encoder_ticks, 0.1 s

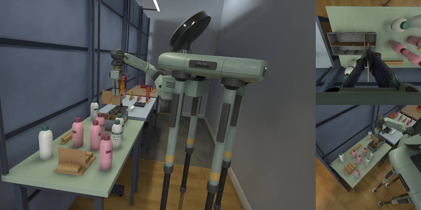R joints 52 109 -60 114 -58 107 -134, 584 73 259, 0 1 -100, -46 89 1, 2. Torso joints 607. Base. Camera -289 957 517, 51 -83 -25, -84 -54 9
2635,3287,1370,3350,1383,3268,523,2,607,0,0,2048

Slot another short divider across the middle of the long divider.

2707,3277,1333,3339,1347,3253,420,0,608,0,0,2048
